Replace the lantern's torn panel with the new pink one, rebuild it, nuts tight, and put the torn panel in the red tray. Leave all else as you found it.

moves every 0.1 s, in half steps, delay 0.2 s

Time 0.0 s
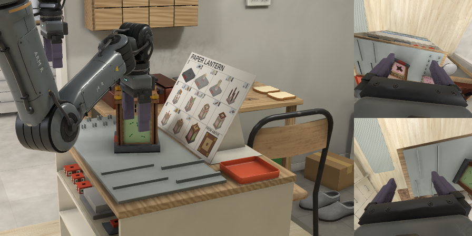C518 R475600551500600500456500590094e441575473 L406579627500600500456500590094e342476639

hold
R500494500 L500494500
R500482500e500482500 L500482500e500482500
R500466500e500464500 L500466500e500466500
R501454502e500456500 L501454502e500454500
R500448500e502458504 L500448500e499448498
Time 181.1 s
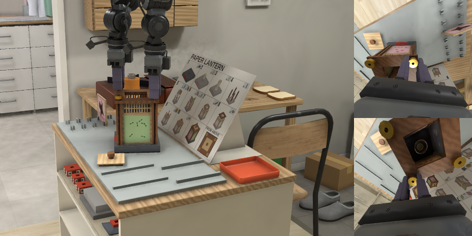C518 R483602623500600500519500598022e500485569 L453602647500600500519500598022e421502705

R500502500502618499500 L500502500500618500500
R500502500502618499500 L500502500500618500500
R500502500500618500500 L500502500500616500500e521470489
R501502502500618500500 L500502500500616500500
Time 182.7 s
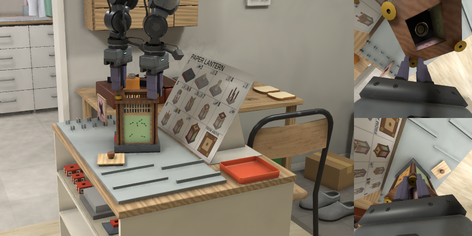C518 R483602623500600500437500422022e499506557 L453602647500600500438500422022e431485700

R500502500500616500500e500500500 L500502500500616500500e500504500
R500502500500618500500e499502498 L500502500500616500500e500504500
R500502500500614500500e500498500 L500502500500614500500e502500499
R500502500500598500500e500500500 L499502498500598500500
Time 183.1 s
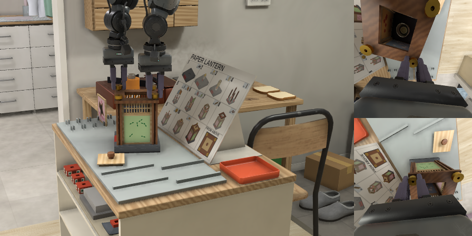C518 R483602623500600500400500499022e499506557 L453602647500600500400500500022e431486701

R500502500500576500513 L500502500500576500513
R499502498500544500500 L500502500500544500500
hold
hold
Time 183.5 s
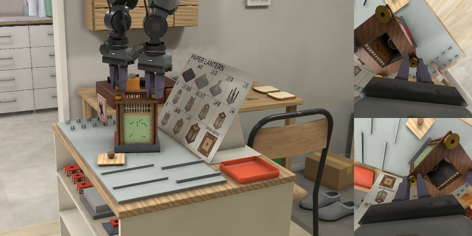C518 R483602623500600500421500561022e499507557 L453602647500600500421500561022e433484699

hold
hold
R501500502500496500500 L500498500500494500500
R501500502500470500500 L500500500500470500500
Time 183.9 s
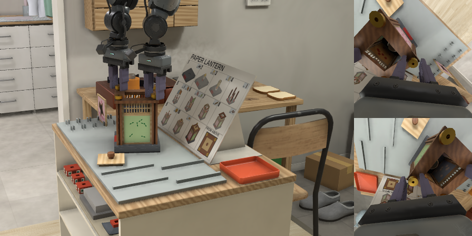C518 R483602623500600500423500563035e499507557 L453602647500600500422500563035e433484699

R500500500500438500500 L500500500500440500500
R500500500500410500500e509472509 L500500500500410500500
R500500500500392500500 L500500500500392500500
R500498500500386500500 L500500500502386499500
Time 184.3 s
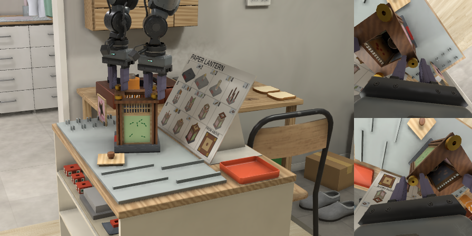C518 R483602623500600500410500543035e499506557 L453602647500600500410500543035e431486700

R498498501500384500500e505466515 L500500500502384499500
R500500500500382500500 L500500500500382500500
R500500500500382500500 L500500500500382500500
R500500500500384500500e503464519 L499502498500384500500
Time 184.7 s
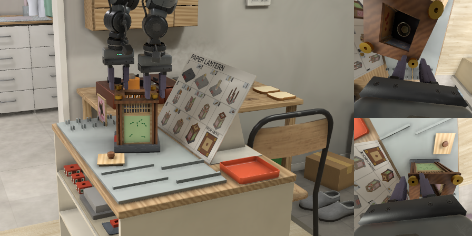C518 R483602623500600500408500461035e501499560 L453602647500600500408500461035e427492703

R500500500500384500500 L500500500500384500500e483524506
R500500500500384500500 L501500502500384500500
R500500500500384500500e496462527 L500500500500384500500
R500500500500384500500 L499500498502384499500
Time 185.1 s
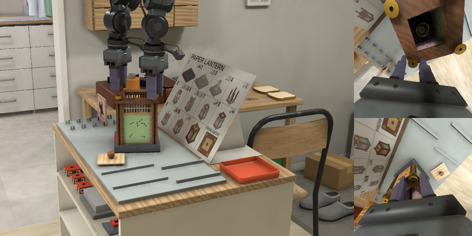C518 R483602623500600500472500404035e501491565 L453602647500600500472500404035e423499705

R500498500500384500500e496478515 L502500499502384499500
R499500498500384500500e500492504 L500502500500384500500
R500500500500384500500e501498502 L500500500500382500500e492514502
R500500500500382500500e499498503 L500500500500382500500e502498499
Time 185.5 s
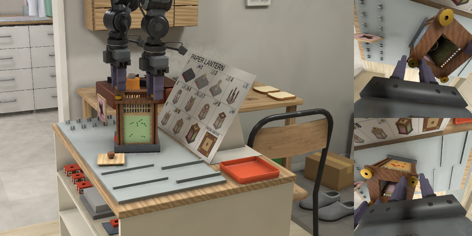C518 R483602623500600500557500418035e500484569 L453602647500600500557500418035e419504705

R500498500500382500500e500500500 L502498499500384500500
R500500500500384500500e500500500 L500500500500384500500e502498499
R500502500500384500500e500502500 L498502501500384500500e502498499
R501500502500384500500e500500500 L503500501500384500500e503496501
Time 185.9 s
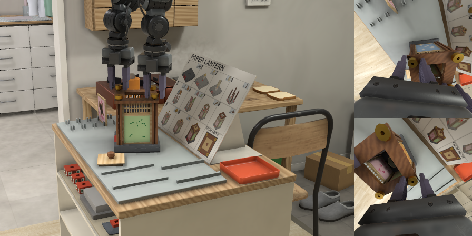C518 R483602623500600500600500504035e500483570 L453602647500600500600500504035e418506705

R499500498498384501500e500502500 L498500501500384500500e500500500
R500500500500384500500e500498500 L500498500500382500500e500500500
R500500500500386500500e499494503 L499500498500386500500e502498499
R500500500500402500500 L502500499500402500500
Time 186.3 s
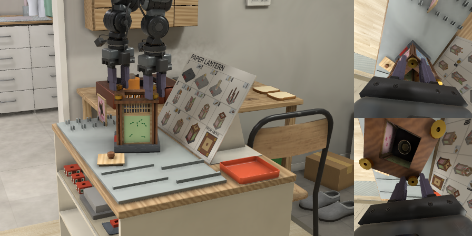C518 R483602623500600500560500580035e500483570 L453602647500600500560500580035e418506705

R500498500500424500465 L500500500500424500465
R500498500500456500500 L498502501500456500500
R500500500 L500500500
hold
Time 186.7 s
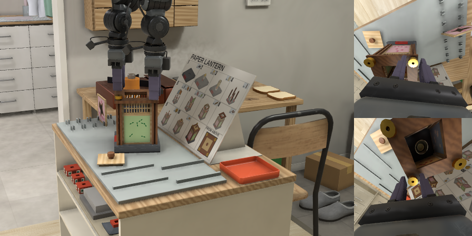C518 R483602623500600500502500600035e499481572 L453602647500600500502500600035e417507705

hold
R500500500500500500500
hold
hold
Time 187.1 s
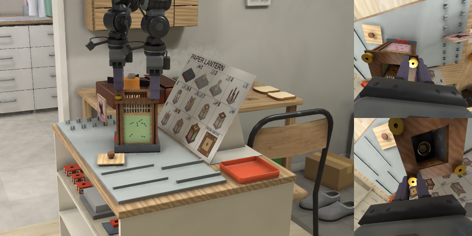C518 R483602623500600500496500600022e499480572 L453602647500600500496500600022e417508705

R500500500500530500500 L500500500500530500500
R500500500500564500500 L500500500500564500500e510484502
R500500500500592500500 L500500500500590500500
R500500500500608500500 L500500500500608500500e516474501
R500500500500614500500 L500500500500614500500
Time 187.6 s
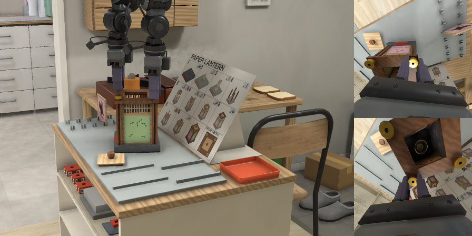C518 R483602623500600500519500598022e500482571 L453602647500600500519500598022e418506705

R500500500500616500500 L500500500500616500500
R500500500500616500500 L500500500500618500500e518474495
R500502500500616500500 L500500500501616502500
R500502500500618500500 L500500500500616500500
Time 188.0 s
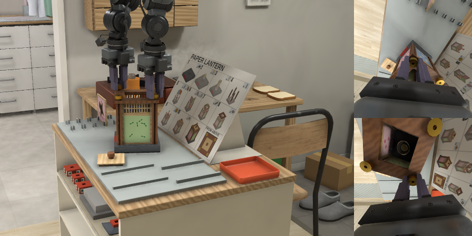C518 R483602623500600500586500550022e501490565 L453602647500600500586500551022e421501705

R500502500500616500500 L500502500500616500500e520468495
R500502500500616500500 L500502500500616500500
R500502500500618500500 L500502500500618500500
R500502500500616500500 L500502500500618500500
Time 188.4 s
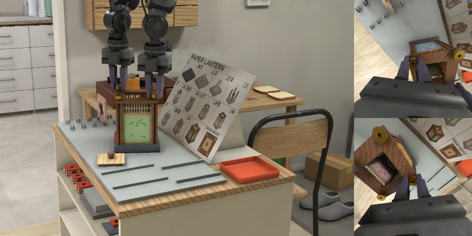C518 R483602623500600500589500455022e500501559 L453602647500600500589500455022e426493703

R500502500500616500500 L500502500500616500500e522468487
R500502500500618500500e496510497 L500502500500616500500
R500502500500616500500e498502501 L500502500502618499500e511488495
R500502500500616500500e501498502 L500502500499618498500e498504501
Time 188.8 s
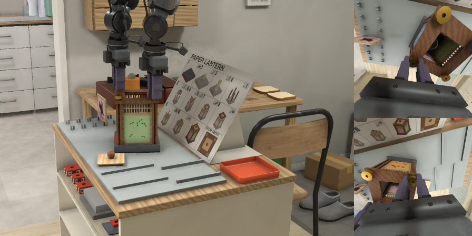C518 R483602623500600500521500402022e499506557 L453602647499600500521500402022e431486701

R500502500500616500500e500500500 L500502500499616498500e498502501
R500502500500616500500e498502501 L500502500500616500500e498504501
R500502500500618500500e500500500 L502502499500616500500e502500499
R500502500500618500500e500502500 L500502500500616500500e498504501
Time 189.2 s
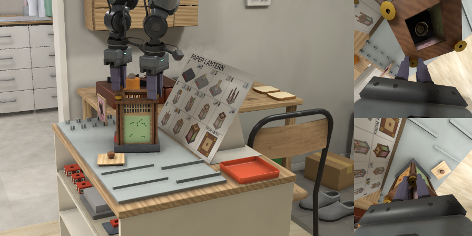C518 R483602623500600500447500415022e499506557 L453602647500600500446500416022e431486701

R500502500500616500500e501498502 L500502500499618498500e498502501
R500502500500616500500e499502498 L500502500499616498500e498502501
R500502500500614500500e500500500 L502502499500614500500
R500502500500598500500 L502502499500598500500
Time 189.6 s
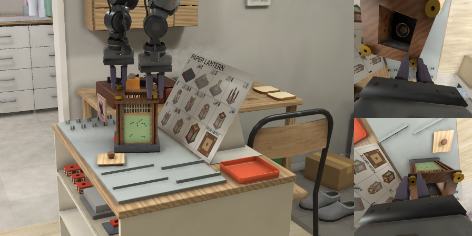C518 R483602623500600500400500499022e499506557 L453602647500600500400500499022e431486701

R500502500500576500513 L500502500500576500513
R500502500500544500500 L499502498499544498500
hold
hold
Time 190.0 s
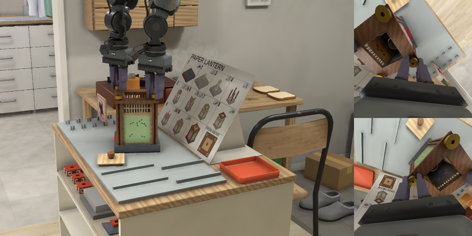C518 R483602623500600500421500561022e498508556 L453602647500600500421500561022e433483699

R500500500500500500500
hold
R500500500502494499500 L500500500500494500500
R500500500502468499500e504486504 L500500500500470500500
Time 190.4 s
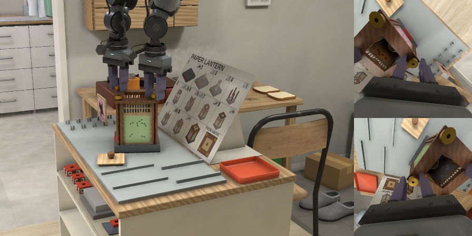C518 R483603623500600500423500563035e498508556 L453603647500600500423500563035e433483699

R500500500500438500500 L500500500500440500500
R500500500500412500500 L501500502500410500500
R499500498500394500500 L500500500500392500500
R500500500500386500500e508466516 L499500498500386500500
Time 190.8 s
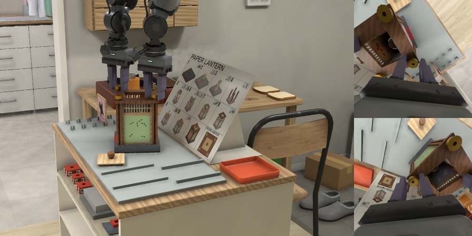C518 R483602623500600500410500543035e499506557 L453602647500600500410500543035e432485700

R501498502500382500500 L500500500500384500500
R498498501500382500500 L501500502500384500500
R498500501500384500500e504464521 L501500502500384500500
R500500500500384500500 L500500500500384500500
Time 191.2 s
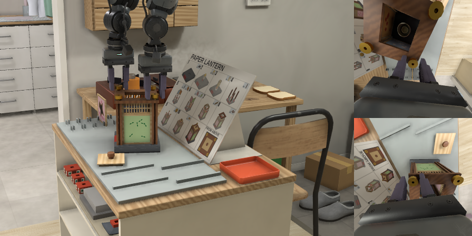C518 R483602623500600500408500461035e501499560 L453602647500600500408500461035e427492703

R502500499500384500500 L500500500500382500500
R502500499500384500500e500460522 L499500498500382500500
R500500500500384500500 L500500500500384500500e487522502
R500498500500384500500 L500500500500384500500
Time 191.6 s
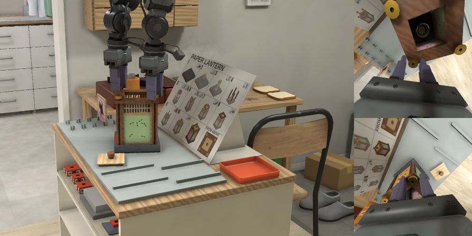C518 R483603623500600500472500404035e501492564 L453602647500600500473500404035e423499705

R500500500500384500500e496476515 L500500500500384500500
R500500500500384500500e497486508 L500502500500384500500
R498500501500384500500e499498503 L500500500501384502500
R500500500500382500500e501502497 L500500500500382500500e497506499
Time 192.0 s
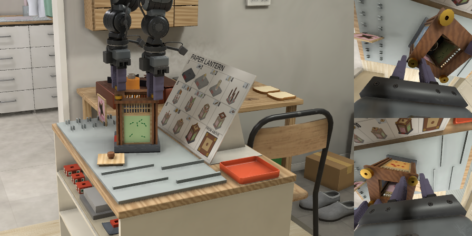C518 R483603623500600500557500418035e500484569 L453602647500600500557500418035e419504706

R499500498500382500500e501502497 L500502500500384500500e500500500
R500498500500384500500e499496503 L501500502500384500500e500500500
R500500500500384500500e499498503 L500500500500384500500e502500499
R500500500500384500500e501502497 L500498500500384500500e499504498
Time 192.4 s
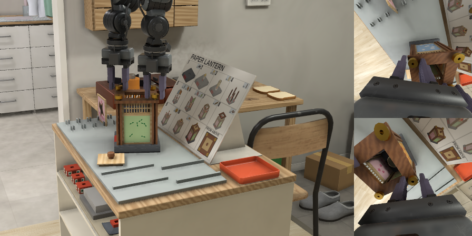C518 R483602623500600500600500493035e500484570 L453602647500600500600500492035e418506705

R500500500500384500500e501502497 L501498497500382500500e502498499
R500502500498384501500e497494504 L499502498500382500500
R500500500500386500500 L500500500500386500500e503496501
R500500500500402500500 L498500501500402500500
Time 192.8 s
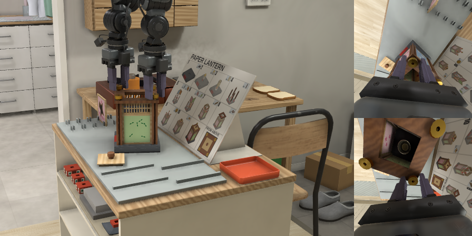C518 R483602623500600500569500572035e500484570 L453602647500600500569500573035e418506705

R500500500500422500465 L501500502500424500465e498504501
R500498500500456500500 L500500500498458501500
L500500500500486500500
R500500500
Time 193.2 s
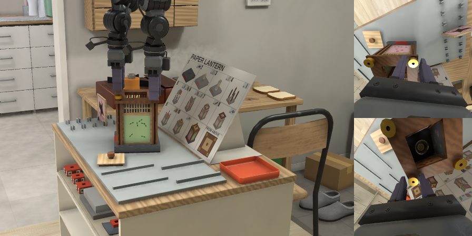C518 R483602623500600500498500600035e499478574 L453602647500600500498500600035e417507705

hold
L500500500
hold
hold
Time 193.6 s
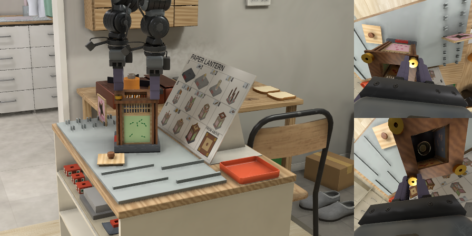C518 R483602623500600500496500600022e499478574 L453602647500600500496500600022e417507705

R500500500500530500500 L500500500500530500500
R498500501500564500500 L500500500500564500500
R500500500501592502500e513548464 L500500500500590500500
R500500500501608502500 L500500500500608500500e517474498
R500500500500614500500 L500500500500616500500
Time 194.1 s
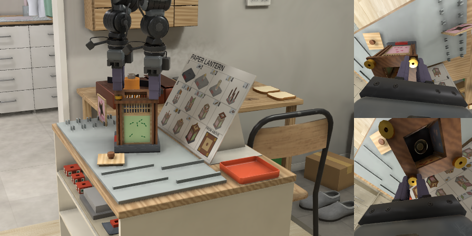C518 R483602623501600500528500596022e500484570 L453602647500600500528500596022e419505705

R501502502500616500500 L500500500500616500500
R501502502500616500500 L500500500500616500500e520472495
R500502500500616500500 L500500500500618500500
R500502500502618499500 L500500500500618500500
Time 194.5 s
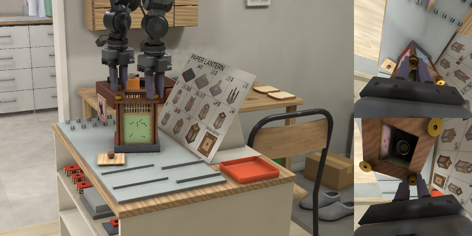C518 R483602623500600500586500550022e501491565 L453602647500600500586500551022e421501705

R500502500502618499500e499528480 L500500500500616500500e521472492
R500502500500616500500 L500500500500616500500
R501502502500616500500 L501500502500616500500
R500502500500616500500 L500500500500616500500e521466489
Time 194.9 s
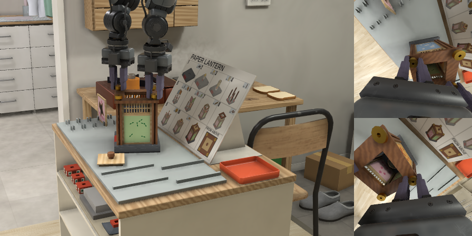C518 R483602623500600500589500454022e500500560 L453602647500600500589500455022e427493703

R500502500500616500500 L500500500500616500500
R500502500500616500500e494524487 L500502500500618500500e515478490
R500502500500616500500e497510495 L500502500500616500500e506490495
R500502500500618500500e500500500 L500502500499616498500e498502501
